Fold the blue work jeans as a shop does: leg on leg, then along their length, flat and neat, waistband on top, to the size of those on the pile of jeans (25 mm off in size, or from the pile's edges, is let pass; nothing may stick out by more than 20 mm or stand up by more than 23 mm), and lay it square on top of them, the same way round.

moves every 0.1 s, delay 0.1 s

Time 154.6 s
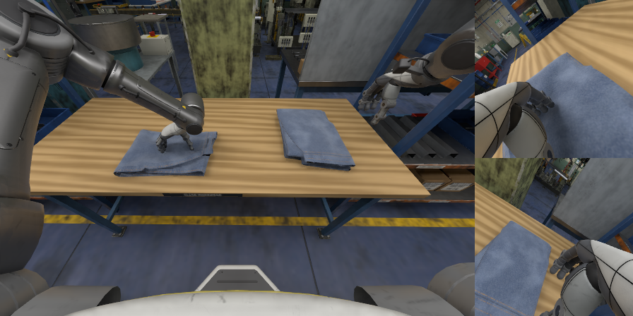C548 R603568356500600500518500598064t512511634i525591636m506590636r489591632e645510258 L435624375499600500600501500104t509509632i525387634m506387635r489387631e414516327 E500549

L498507496501505499500i501503501
L498507494500506499500i501505502m502498501
L498506492500508499500i501506502e490505498
L498507492500509499500i500507502e486508498
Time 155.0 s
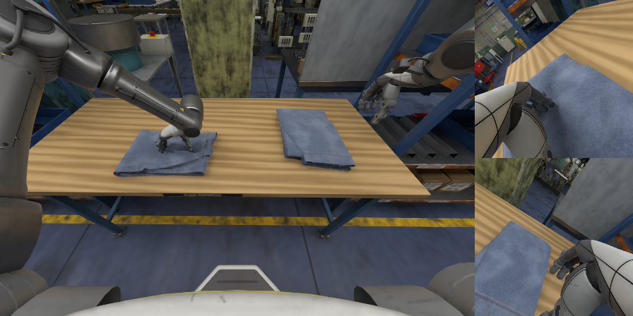C548 R602568356500600500518500598064t512511634i525591636m506590636r489591632e645510258 L435624374499600500600501493104t509507633i525387635m506387635r489387631e413515326 E500549

L498507492500509499500i500507502e484509497
L498507492500509498500i499506501e485509497
L497507492499508498500i499506501e486509497
L497506491499508498500i499506501e484509496
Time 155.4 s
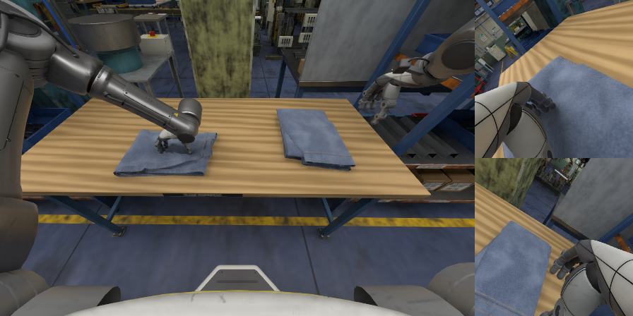C548 R603568356500600500518500598064t512511634i525591636m506590636r489591632e645510258 L435624371499600501598501482102t509507633i525391635m508387636r489387631e408517325 E500549

L497507491499509498500i499506501e484510496
L496507491500508498500i499507502m499498500e484511496
L496506492499507498500i499508502e485511496
L497506493499506498500i499509502m498498500r500499500e485512496
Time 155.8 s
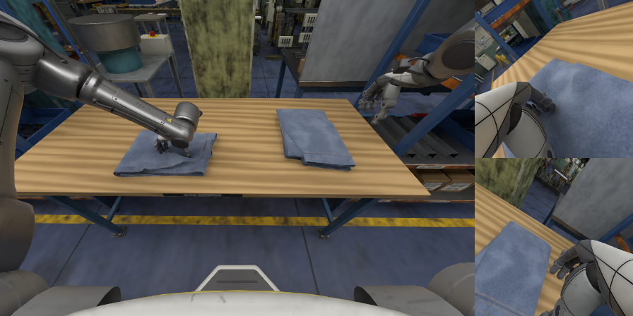C548 R603569356500600500518500598064t512511634i525591636m506590636r489591632e645510258 L435624369498600501596502471100t509506633i525392636m508387635r489387631e402519323 E500549

L497507494499504498500i499509502e488511497
L497507495499502498500m497498500r499499500e490511498
Li499509502e494507499
hold
